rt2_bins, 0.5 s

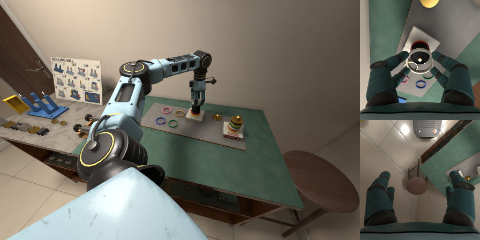R 396 -114 471, 0 0 -100, 0 100 0, 112, tips 19 -66 131, 19 66 131, -19 66 131, -19 -66 131. L 522 473 138, 0 0 -100, -47 -88 0, 43, tips 19 30 130, 19 -29 131, -19 -29 130, -19 30 131. Base. Head 54 44. Camera 102 68 536, 43 58 -69, 80 -59 0

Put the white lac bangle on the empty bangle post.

0 128 128 128 128 128 128 0 128 128 128 128 128 128 128 128 128 128 128 128 128 128 101 128 128 128 191 128 128 128 128 128 128 128 128 128 128 128 128 128 128 128 128 128
